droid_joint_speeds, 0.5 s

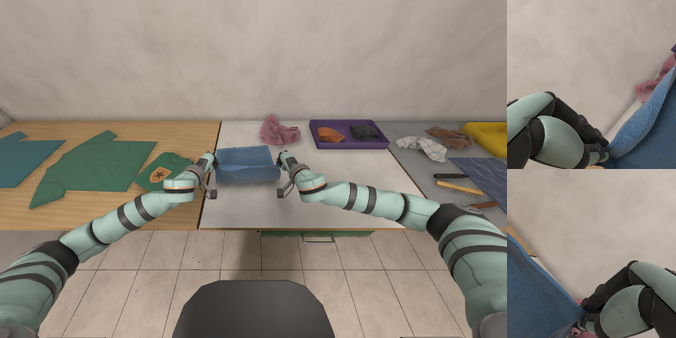R joints 48 49 -64 114 7 -65 100, 537 -97 972, 55 16 -82, 79 22 58, 0, tips 11 35 104, 18 39 105, 4 40 105. L joints 31 45 -44 116 9 -60 79, 532 139 972, 56 -14 -82, -80 19 -57, 0, tips 13 -33 105, 18 -41 105, 4 -43 106. Torso joints 306. Base. Head 0 45. Camera 107 0 1432, 66 0 -75, 0 -100 0

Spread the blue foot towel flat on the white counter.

[-0.17, 0.04, -0.11, 0.13, -0.13, -0.01, 0.04, 1.00, 0.000, 0.000, 0.000, 0.000, 0.000, 0.000, 0.000, 0.000, 0.000, -0.24, 0.03, -0.07, 0.12, -0.13, 0.05, -0.01, 1.00, 0.000, 0.000, 0.000, 0.000, 0.000, 0.000, 0.000, 0.000, 0.000, -0.001, 0.000, 0.000, 0.000, 0.00, 0.00]
